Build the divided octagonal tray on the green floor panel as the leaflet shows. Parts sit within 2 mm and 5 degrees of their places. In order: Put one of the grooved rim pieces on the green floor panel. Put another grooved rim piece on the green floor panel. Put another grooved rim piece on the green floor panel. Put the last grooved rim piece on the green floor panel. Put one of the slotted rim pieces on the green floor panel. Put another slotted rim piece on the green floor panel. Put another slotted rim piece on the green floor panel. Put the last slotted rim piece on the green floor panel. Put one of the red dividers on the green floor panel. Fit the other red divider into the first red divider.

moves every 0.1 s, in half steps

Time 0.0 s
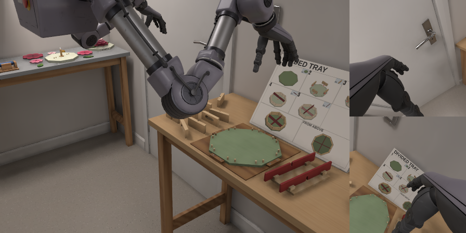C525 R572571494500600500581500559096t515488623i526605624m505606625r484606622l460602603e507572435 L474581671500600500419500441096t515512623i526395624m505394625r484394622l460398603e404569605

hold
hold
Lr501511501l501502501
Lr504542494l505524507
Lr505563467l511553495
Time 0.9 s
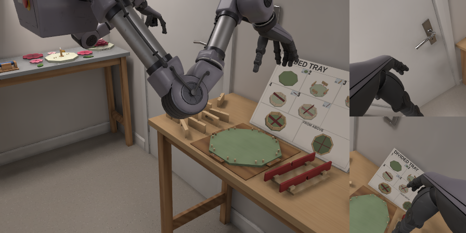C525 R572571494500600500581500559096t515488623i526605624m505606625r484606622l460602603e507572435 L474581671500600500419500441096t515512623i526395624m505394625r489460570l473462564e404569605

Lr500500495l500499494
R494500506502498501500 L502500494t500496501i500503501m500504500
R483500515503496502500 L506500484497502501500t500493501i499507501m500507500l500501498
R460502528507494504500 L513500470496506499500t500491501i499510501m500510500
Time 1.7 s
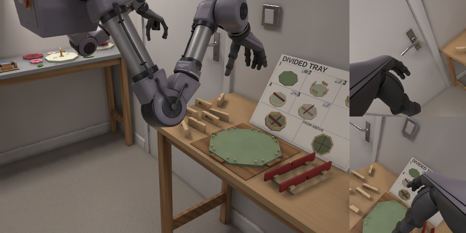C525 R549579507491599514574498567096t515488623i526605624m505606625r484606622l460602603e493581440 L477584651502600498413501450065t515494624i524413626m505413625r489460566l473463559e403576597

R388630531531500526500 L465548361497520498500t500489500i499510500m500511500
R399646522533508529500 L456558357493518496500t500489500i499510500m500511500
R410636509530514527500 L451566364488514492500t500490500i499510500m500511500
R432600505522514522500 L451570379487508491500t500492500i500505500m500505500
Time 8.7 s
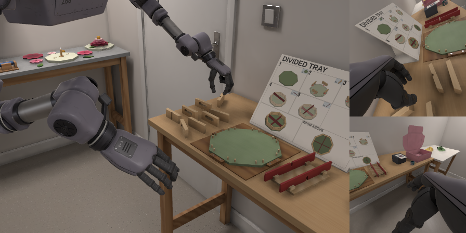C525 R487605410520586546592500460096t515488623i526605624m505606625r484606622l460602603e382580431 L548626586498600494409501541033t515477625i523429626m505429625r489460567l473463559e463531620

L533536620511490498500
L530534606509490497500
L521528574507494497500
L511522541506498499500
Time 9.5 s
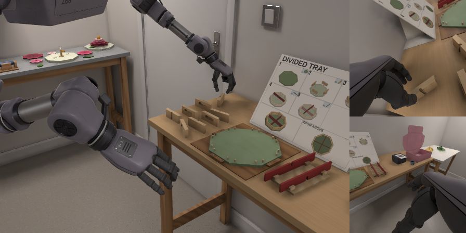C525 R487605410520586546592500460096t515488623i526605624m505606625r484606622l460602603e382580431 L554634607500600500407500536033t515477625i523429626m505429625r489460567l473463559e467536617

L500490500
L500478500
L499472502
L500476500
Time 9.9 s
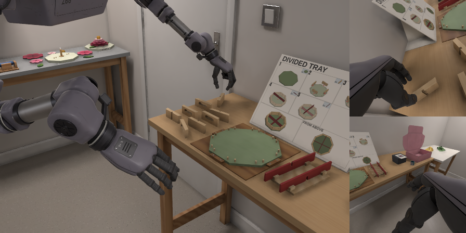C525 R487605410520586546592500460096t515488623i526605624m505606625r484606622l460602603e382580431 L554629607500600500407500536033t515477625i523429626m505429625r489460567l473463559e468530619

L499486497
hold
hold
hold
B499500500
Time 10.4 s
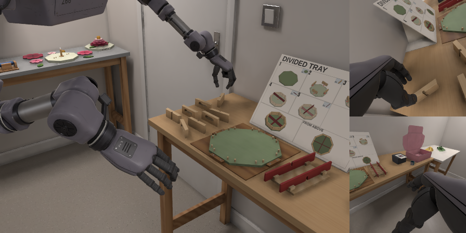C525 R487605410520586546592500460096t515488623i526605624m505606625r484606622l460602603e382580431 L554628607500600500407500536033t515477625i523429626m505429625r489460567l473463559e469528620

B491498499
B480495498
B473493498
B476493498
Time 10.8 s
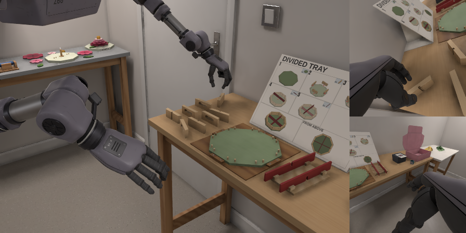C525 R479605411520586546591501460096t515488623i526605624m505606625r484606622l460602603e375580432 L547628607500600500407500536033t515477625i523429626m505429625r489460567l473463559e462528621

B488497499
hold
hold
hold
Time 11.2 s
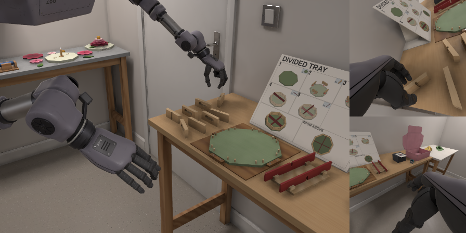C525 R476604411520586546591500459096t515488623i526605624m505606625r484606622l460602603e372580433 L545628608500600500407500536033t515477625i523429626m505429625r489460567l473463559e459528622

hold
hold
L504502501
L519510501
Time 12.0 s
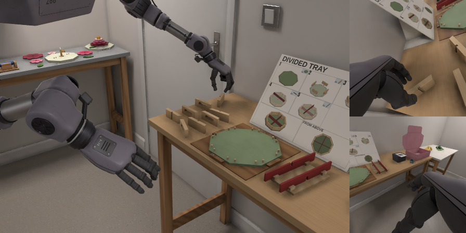C525 R476605411520586546591500459096t515488623i526605624m505606625r484606622l460602603e372580433 L553633607500600500407500536033t515477625i523429626m505429625r489460567l473463559e461542614

hold
L499500502
hold
L500502500t500497500i500503500m500501501
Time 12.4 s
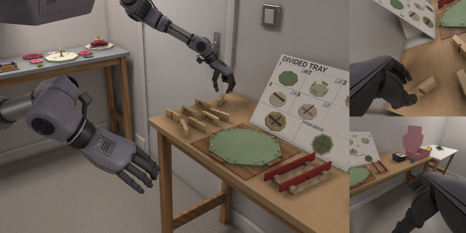C525 R476605411520586546591500459096t515488623i526605624m505606625r484606622l460602603e372580433 L554634607500600500407500536033t515477625i523429626m505429625r489460567l473463559e462544613

L497512501500498500500t500493500i499506500m500505501
L494524501500496500500m500505500
L496534499500496500500t500494500i499506500m500506500
L497540501t500495500i499506500m500506500
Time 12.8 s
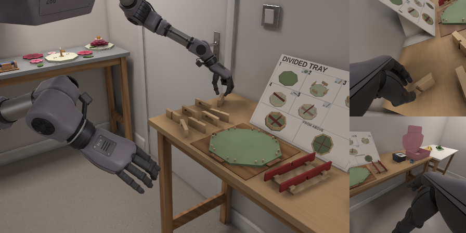C525 R476605411520586546591500459096t515488623i526605624m505606625r484606622l460602603e372580433 L553638607500600500406500533020t515470625i522435626m505434626r489460567l473463559e461548610

L498534499t500494500i499506500m500506500
L500524500t500494499i499506499m500506499
Lt500494499i500503499m500506499
L500504500i500503499m500502499r500500499
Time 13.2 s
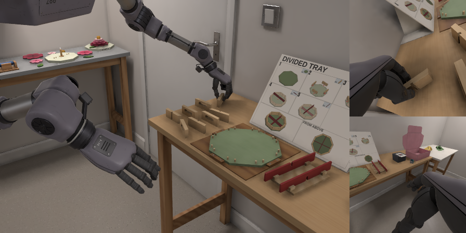C525 R476605411520586546591500459096t515488623i526605624m505606625r484606622l460602603e372580433 L553643607500600500406500533011t515466625i522441626m505440626r489460567l473463559e462553606

Lt501486496i499507498m500505498r500500497l500500498
Lt502478491i499511496m500509495
Lt503475490i499512496m500510495r500500497l500500497
Lt503477490r500500497
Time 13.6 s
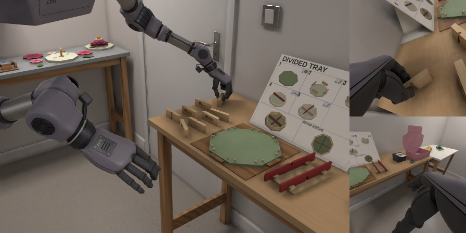C525 R476605411520586546591500459096t515488623i526605624m505606625r484606622l460602603e372580433 L553644607500600500406500533008t515465624i521441625m505441625r489460563l473463557e462553606

Lt503477491m500510495r500500497l500500498
L500498500i499513495r500500497l500500498
L500488500t503478491r500500497l500500498
L501474498
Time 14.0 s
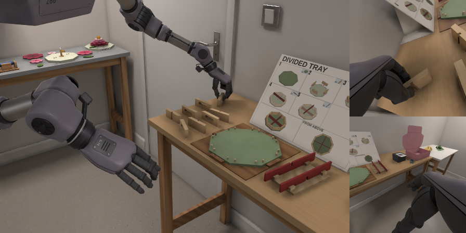C525 R476605411520586546591500459096t515488623i526605624m505606625r484606622l460602603e372580433 L553643607500600500406500533008t515465624i521441625m505441625r489460560l473463555e462552607

L503452492r500499497l500499498
L506436477501504498500
L512442446500508500500
L518462416500512500500r500499499l500499498
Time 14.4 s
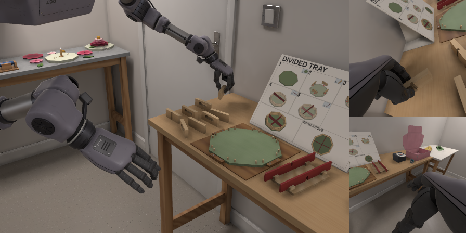C525 R476605411520586546591500459096t515488623i526605624m505606625r484606622l460602603e372580433 L554631601500600501407500536008t515465624i521441625m505441625r488459557l473462553e460544613

L525480390498516499500
L527494376498518499500
L530500371498520499500
L530500371498520499500
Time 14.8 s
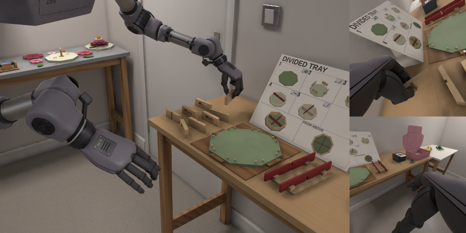C525 R476605411520586546591500459096t515488623i526605624m505606625r484606622l460602603e372580433 L560629576501600500412501548008t515465624i521441625m505441625r488458556l472461551e462557602

L529500373500518500500
L528500375500518500500
L528500375498518499500
L529500373498518499500
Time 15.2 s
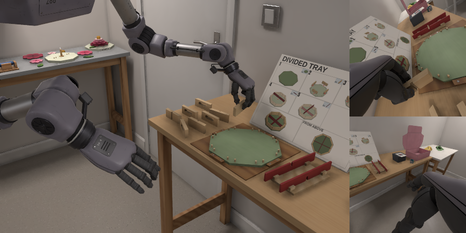C525 R476605411520586546591500459096t515488623i526605624m505606625r484606622l460602603e372580433 L566629548501600499420502560008t515465624i521441625m505441625r488458556l472461551e468571579

L528498375498518499500
L529498373498520499500
L529500373500520500500
L529500373500518500500
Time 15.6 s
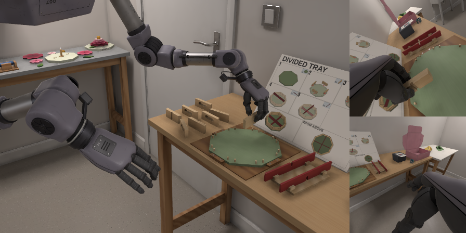C525 R476605411520586546591500459096t515488623i526605624m505606625r484606622l460602603e372580433 L573629520502600498429502571008t515465624i521441625m505441625r488458556l472461551e477576554

L528500372498518499500
L527500376499518497500
L527500388501516498500
L522504402500514500500
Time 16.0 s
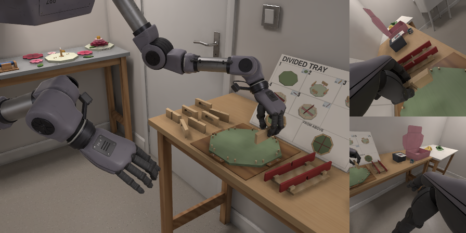C525 R476605411520586546591500459096t515488623i526605624m505606625r484606622l460602603e372580433 L579629494502600498439503579008t515465624i521441625m505441625r488458556l472461551e487570532

L514518435498510499500
L508534467
L502536489500502500500
L501524498
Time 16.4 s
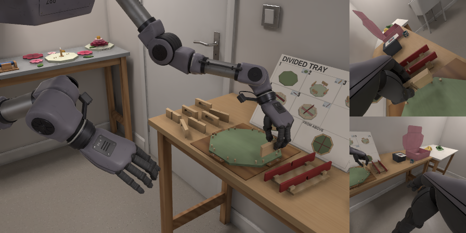C525 R476605411520586546591500459096t515488623i526605624m505606625r484606622l460602603e372580433 L581635484502600498443503582008t515465624i521441625m505441625r488458556l472461551e493565524

L500512500
hold
hold
hold
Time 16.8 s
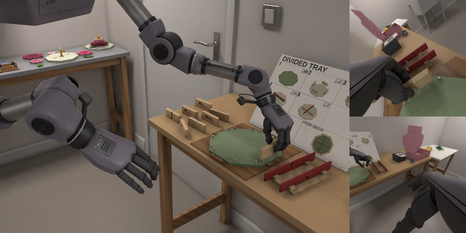C525 R476605411520586546591500459096t515488623i526605624m505606625r484606622l460602603e372580433 L581636484502600497443503582008t515465624i521441625m505441625r488458556l472461551e493564524

L501502498499496502500t504477491m500510496r500499500l500499500
L501504498498494503500
L501506498498496503500
L500508500
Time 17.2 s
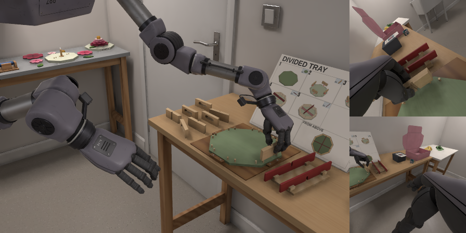C525 R476605411520586546591500459096t515488623i526605624m505606625r484606622l460602603e372580433 L581637484500600496441503581008t515465624i521441625m505441625r488457556l472460551e494564524

L500510500
L500512500
L500514500
L500512500
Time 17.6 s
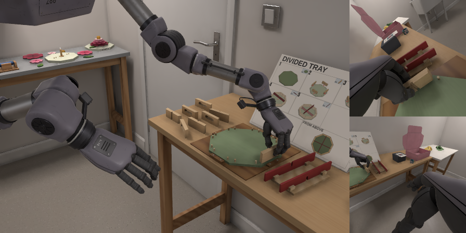C525 R476605411520586546591500459096t515488623i526605624m505606625r484606622l460602603e372580433 L581640484500600496441503581008t515465624i521441625m505441625r488457556l472460551e495562523

hold
hold
L500500500t503483494i499510497m500507497
Lt501494498i500503499m500503499
L500498500t500501500i500499500m500499500
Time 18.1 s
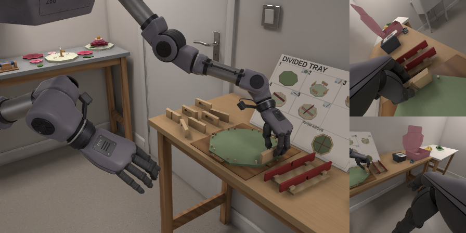C525 R476605411520586546591500459096t515488623i526605624m505606625r484606622l460602603e372580433 L581640484500600496441503581010t515466624i522441626m505441625r488457556l472460551e496562523

hold
Li500499500m500499500
L500498500t500500499m500499500
L500488500t500503500i500497500m500497500
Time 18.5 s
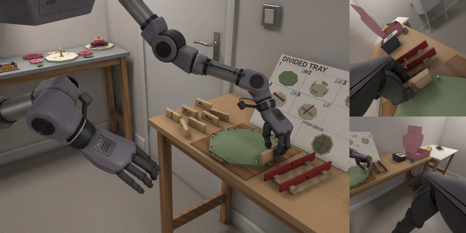C525 R476605411520586546591500459096t515488623i526605624m505606625r484606622l460602603e372580433 L581640484500600496441503581013t515467624i522439626m505439626r488457556l472460551e496562523

L499474502t500507500i501494500m500494500r500501503l500501502
L491454511500494500500t500509500i501491500m500491500r500501505l501502505
L477442523500486500500t500508500r500501505l501502506
L450460546500474500500r500501505l500501505
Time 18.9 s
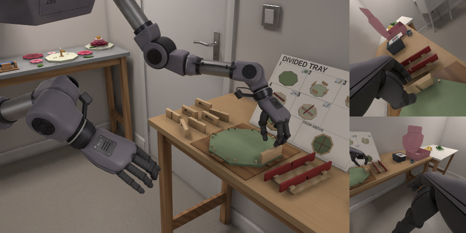C525 R476605411520586546591500459096t515488623i526605624m505606625r484606622l460602603e372580433 L577630487501600496435503576031t515476624i523430626m505430626r488458561l473462556e488569526

L427480569500462500500r500501504l500500503
L409496586502454501500r500501504l500500502
L406500591502450501500
L405500593500448500500
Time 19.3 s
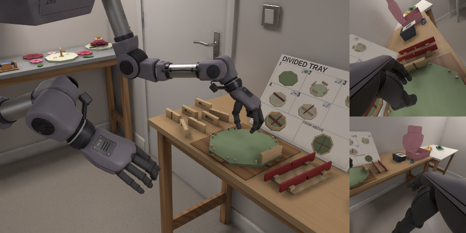C525 R476605411520586546591500459096t515488623i526605624m505606625r484606622l460602603e372580433 L558628505502600497413503550033t515478624i523430626m505429626r489460566l473462559e463581538

L402502593502446501500
L403502592502448501500
L407502589501448503500
L406502594501448503500
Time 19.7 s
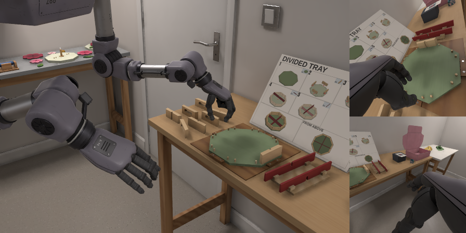C525 R476605411520586546591500459096t515488623i526605624m505606625r484606622l460602603e372580433 L538628525502600498401502512033t515478624i523430626m505429626r489460566l473462559e438584550

L402502596502446501500
L403502592502448501500
L403502592502448501500
L405502593502448501500
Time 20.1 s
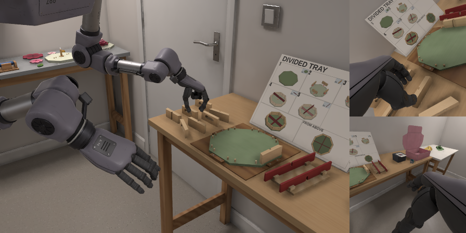C525 R476605411520586546591500459096t515488623i526605624m505606625r484606622l460602603e372580433 L517628545502600499403502474033t515478624i523430626m505429626r489460566l473462559e416578562

L403502594501448503500
L402502596501446503500
L407502592503448502500
L414502582502454501500
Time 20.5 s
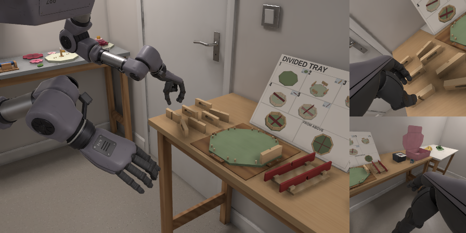C525 R476605411520586546591500459096t515488623i526605624m505606625r484606622l460602603e372580433 L497628565501600500420501439033t515478624i523430626m505429626r489460566l473462559e402567576

L428502568501462503500
L453502545501474503500
L477502523502486501500
hold
